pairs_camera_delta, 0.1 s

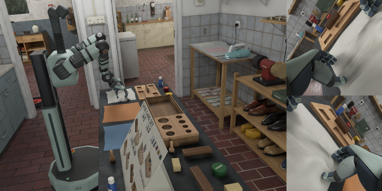R -169 8 1825, 8 92 39, 98 -15 14, 49, tips 13 8 105, 17 70 105, 4 70 105, -11 71 102. L -213 -58 1985, 8 92 39, -98 14 -14, 49, tips 13 -9 104, 18 -71 106, 3 -70 105, -11 -71 102. Base. Camera 728, -8 -92 -39

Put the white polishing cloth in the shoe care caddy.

R: position x=+1 y=+3 z=+2 rotation rx=+0.3 ry=+0.4 rz=-0.9 grip=-12 thumb thumb_x=+1 thumb_y=+13 thumb_z=-1 index index_x=+0 index_y=-7 index_z=+0 middle middle_x=+0 middle_y=-3 middle_z=+0 ring ring_x=+0 ring_y=-3 ring_z=+0 | L: position x=-1 y=+4 z=+1 rotation rx=+0.3 ry=+0.4 rz=-0.9 grip=-10 thumb thumb_x=+0 thumb_y=-11 thumb_z=+0 index index_x=+0 index_y=+5 index_z=+0 middle middle_x=+0 middle_y=+3 middle_z=+0 ring ring_x=+0 ring_y=+3 ring_z=+0 | base forward=+0 left=+0 turn_left=+0.0
